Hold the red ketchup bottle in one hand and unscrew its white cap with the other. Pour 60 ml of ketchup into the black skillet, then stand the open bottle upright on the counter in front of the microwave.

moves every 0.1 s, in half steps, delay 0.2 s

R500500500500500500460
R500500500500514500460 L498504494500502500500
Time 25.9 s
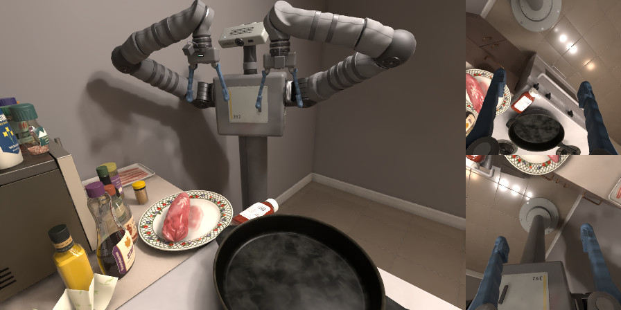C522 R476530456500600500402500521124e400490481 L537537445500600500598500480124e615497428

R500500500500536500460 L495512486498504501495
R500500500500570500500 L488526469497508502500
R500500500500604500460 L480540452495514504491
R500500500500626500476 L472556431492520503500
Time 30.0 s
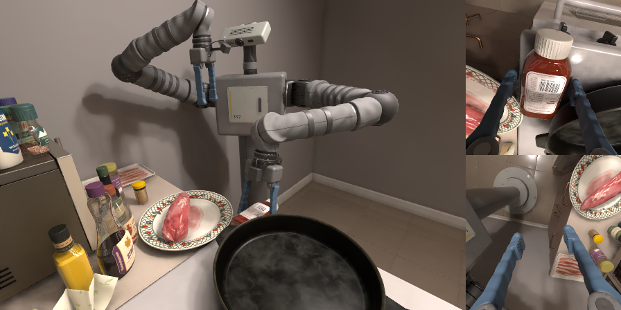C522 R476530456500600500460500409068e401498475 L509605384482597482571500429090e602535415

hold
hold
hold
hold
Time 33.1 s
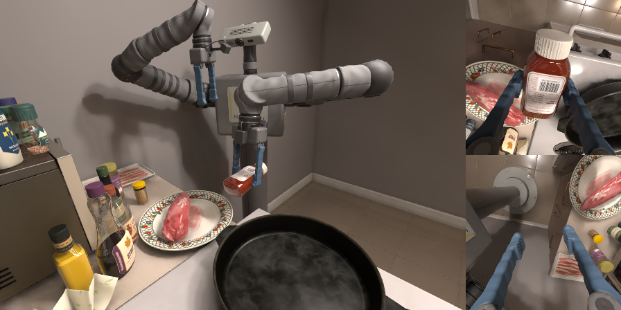C522 R476530456500600500460500408068e401498475 L504584405491599490573500432064e595515415

L451482580526468481500e399436514
L450474581529460482500e399434521
L449464576533450481500e408436527
L450458571537440483500e419444529
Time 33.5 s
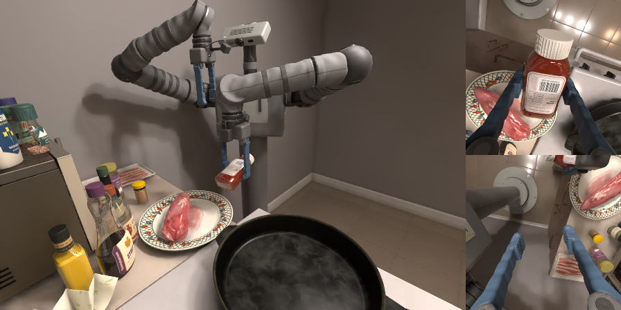C522 R476530456500600500460500408068e401498475 L496583418501600502582500443064e580506415

L449450562541430485500e437454526
L448442555545418490500e465466520
L449436542550406494500e497476512
L448432528554394503500e537486503
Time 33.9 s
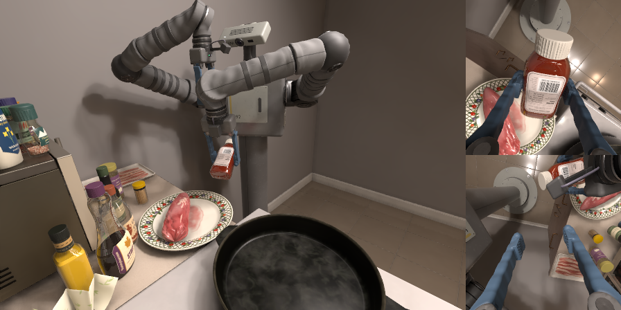C522 R475530456500600500460500408068e401498475 L488577429507597525596500474064e566496420

L453432510554386510500e575492498
L458436493550386518500e605496498
L466444480544392523500e617494502
L473454470538402525500e617488512
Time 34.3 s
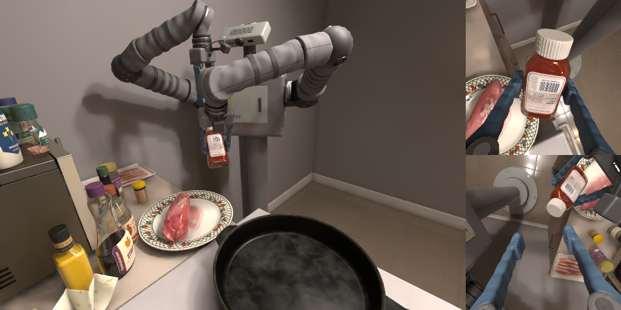C522 R475530456500600500460500408068e401498475 L480566434483585549595500532064e568493421

L481462464530412528500e606482520
L487470458526420528500e593476526
L492476454519426530500e582474532
L495484449517430530500e571476530
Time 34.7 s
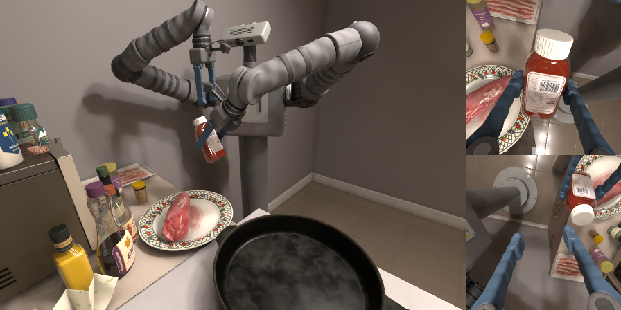C522 R476530456500600500460500408068e401498475 L475559430445570546565500576064e585491422

L502492444511432529500e566488526
L507498441508436529500e563506516
L513506439506438528500e567532504
L517514438503444525500
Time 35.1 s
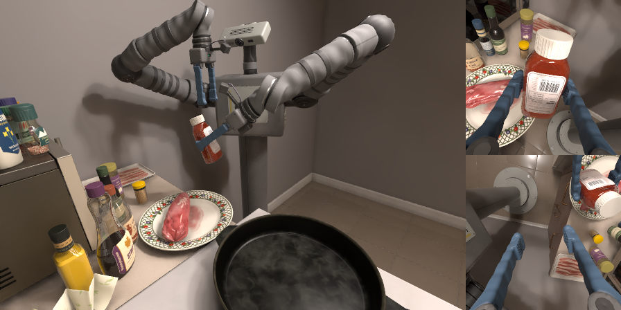C522 R476530456500600500460500408068e401498475 L473557423423557528535500594064e598487427

L521522440502448523500
L523526446501456519500
L523524454500462517500
L522524462499468516500e555614487
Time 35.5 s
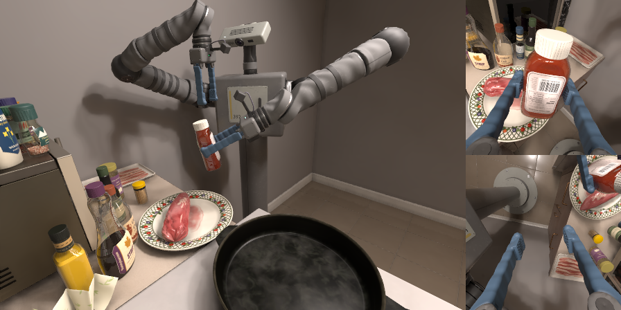C522 R476530456500600500460500408068e401498475 L475559412409542499499500600064e609495426

L521522468498472514500e546612492
L521522470498476511500e539604496
L520522473497480510500e532592499
L518520477497482510500
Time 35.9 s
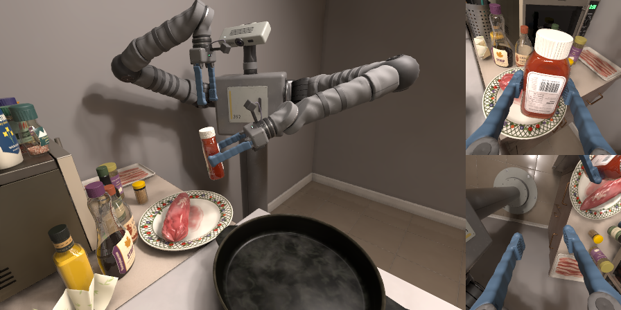C522 R476530456500600500460500408068e401498475 L479563405408535482481500598064e618513423

L518520480497484510500
L516520481499484508500
L515518484497486507500
L515516487499486506500
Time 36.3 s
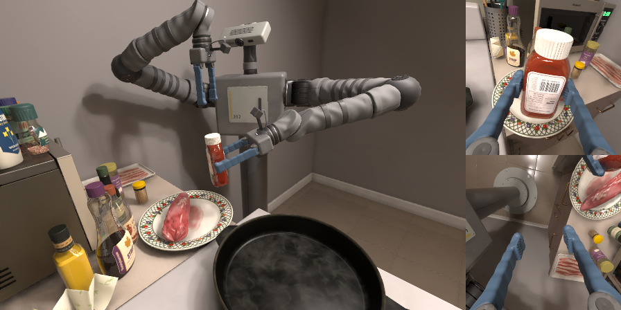C522 R476530456500600500460500408068e401498475 L482566401409530472471500596064e622527424

L513516488498488504500
L512514489498490504500
L509512491498492504500
L508508494
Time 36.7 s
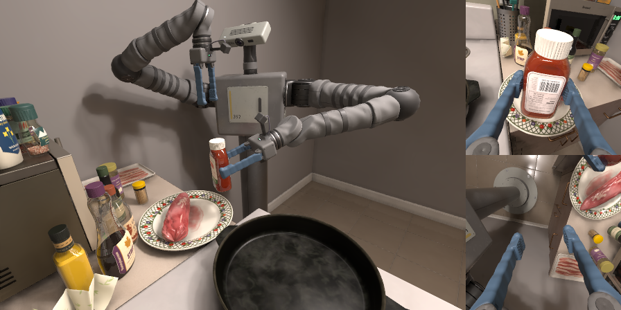C522 R476530456500600500460500408068e401498475 L484569399410527465463500593064e625535425

L506506495500496503500
hold
hold
hold
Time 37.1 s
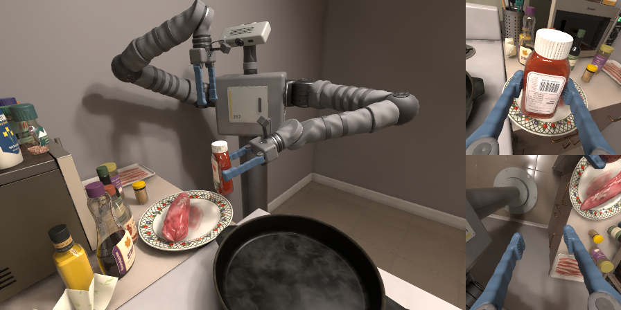C522 R476530456500600500460500408068e401498475 L485571398411525462460500592064e625539425

R503502488500506500500
R508504470500514500500
R513510439500526500500
R517514414500536500500
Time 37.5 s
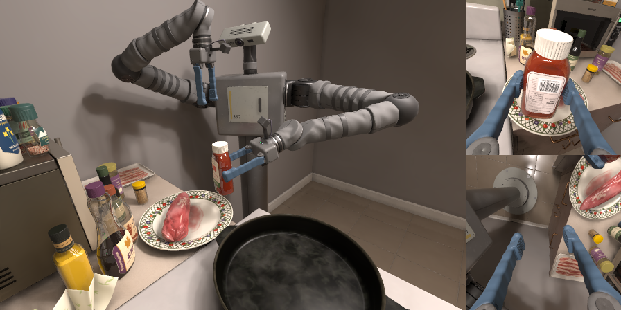C522 R476530455500600500458500409068e401498474 L485571398411525461460500592064e626540426

R521516396500544500500
R523516385500548500500
R525518381498550501500
R524518379498550501500
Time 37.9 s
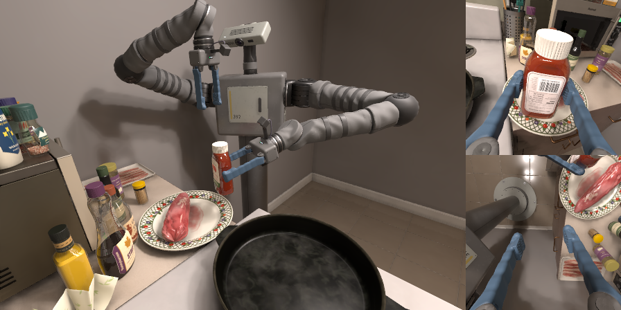C522 R479532442500600501441501419068e406498470 L485571398411525461460500592064e626540426

R524518379497550500500
R524518379497548500500
R524524384497544500500
R524530389498538501500
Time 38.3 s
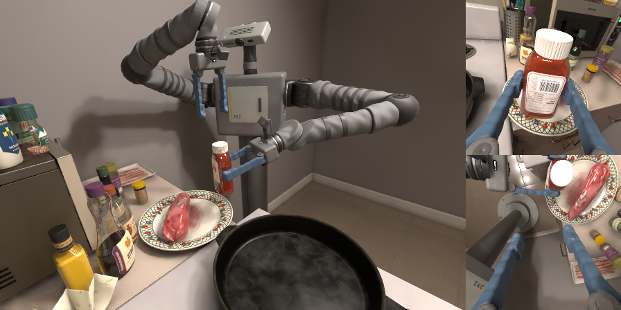C522 R482535422500600501421501439068e415499463 L485571398411525461460500592064e626540426

R520540404498526501500
R516548419
R512558445497506500500
R509562464
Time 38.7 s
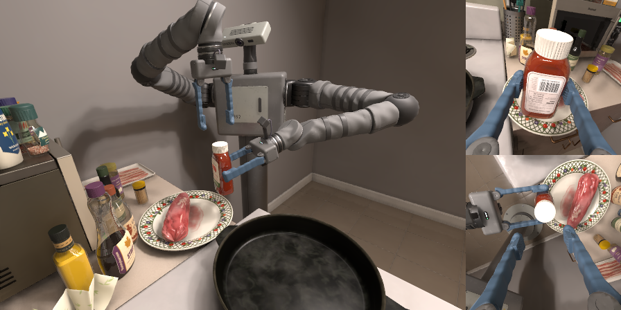C522 R486539406500600502411501454068e426501457 L485571398411525461460500592064e626540426

R504558482
R501552492
R500538497
R499526498
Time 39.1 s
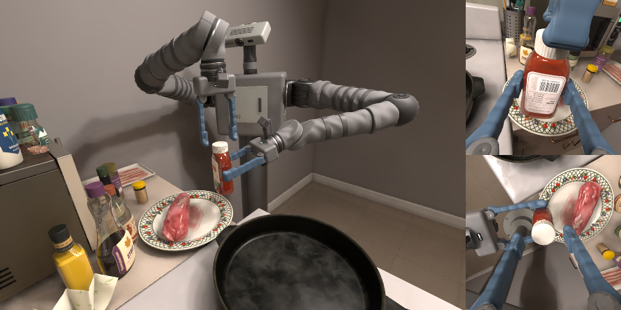C522 R487550399500600501410500457068e429507453 L485571398411525462460500592064e626540426

R500514500
hold
hold
R500500500500500500462
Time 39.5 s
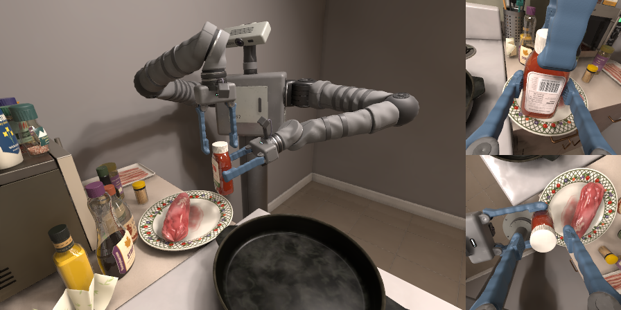C522 R487554399500600501410500457068e428511453 L485571398411525461460500592064e626540426

hold
hold
hold
hold
hold
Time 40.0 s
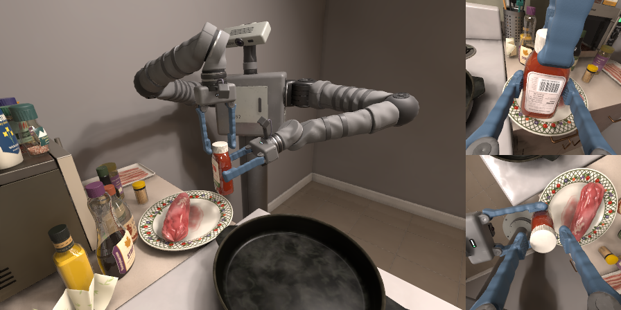C522 R487554399500600501410500457055e428511452 L485571398411525461460500592064e626540426

hold
hold
R500500500500486500500
R500500500500470500500
R500500500500446500500
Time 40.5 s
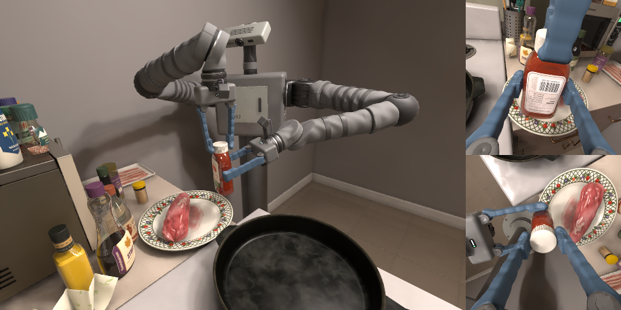C522 R487554399500600501410500457040e428511452 L485571398411525461460500592064e626540426

R500500503500420500500
R500500503500394500500
R501498502500376500500e499482506
R501498502500366500500
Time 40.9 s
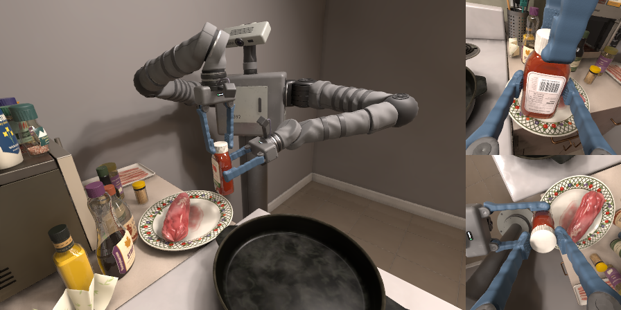C522 R487554399500600500421500439040e428510453 L486571398412525459457500590064e625541425

R500498500500362500500
R500500500502362499500
R500498500502362499500
R501498502500362500500
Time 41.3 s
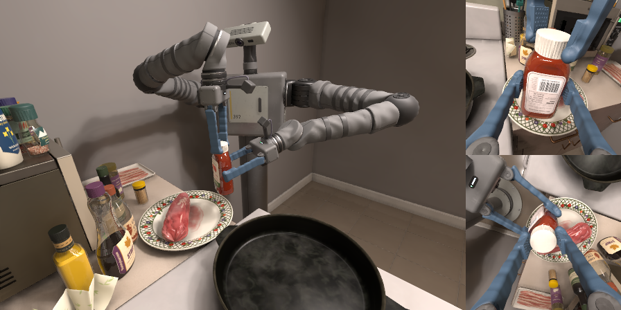C522 R487554399500600500481500402040e427507454 L486571398411525462460499592064e626540426

R501498502500362500500 L500498500497500500500
R500500503501362502500
R500500500503364500500
R498500501503364500500
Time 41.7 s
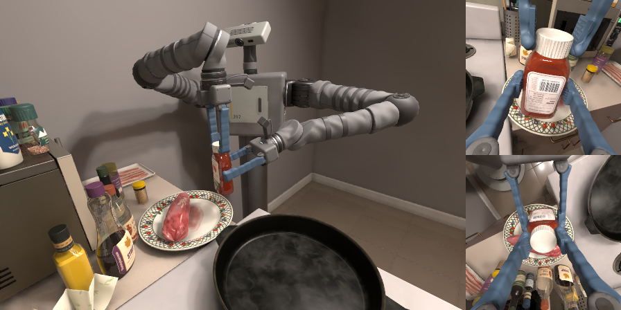C522 R487554399500600499555499416040e427503455 L485571398411524462460499592064e626540426

R500498500501362502500
R500500503501362502500e505488504
R500500503501362502500
R498500501501362502500
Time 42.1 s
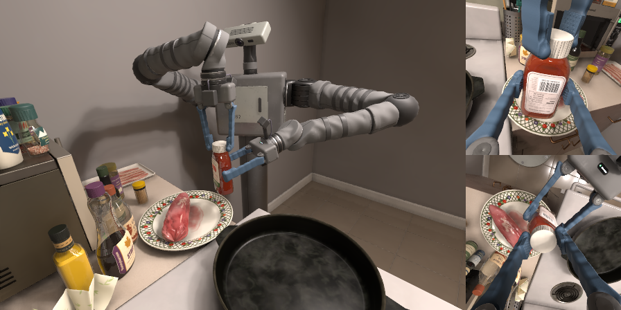C522 R487554399501600500598499478040e428500457 L485571398411524461460499592064e626541426

R498500501501362502500
R500500500501362502500
R500500500501362502500
R500500500501362502500
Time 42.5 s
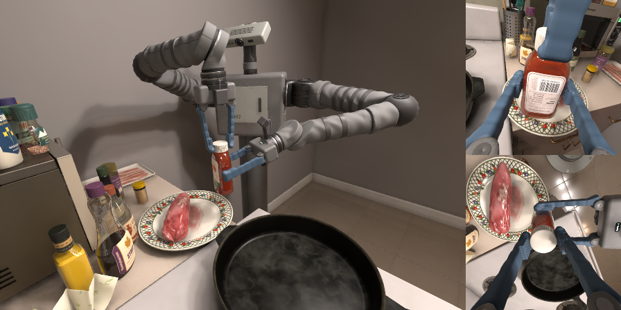C522 R487554399501600500585499553040e428498457 L485571398411524461460500592064e626540426

R500498500500362500500
R498500501500364500500
R498498501500364500500
R498500501500362500500
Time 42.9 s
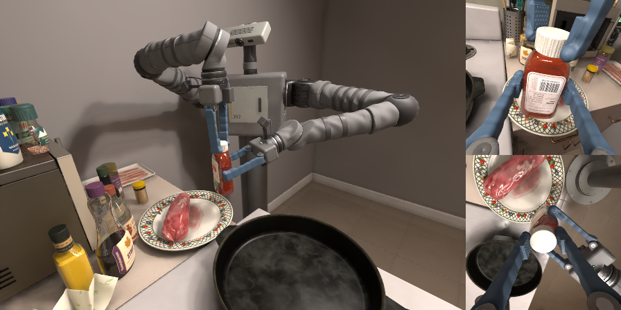C522 R487554399500600500524500597040e429495458 L485571398411525461460500592064e626540426

R500500500501362502500
R500500500501362502500
R500500500500366500500
R500500500500382500500
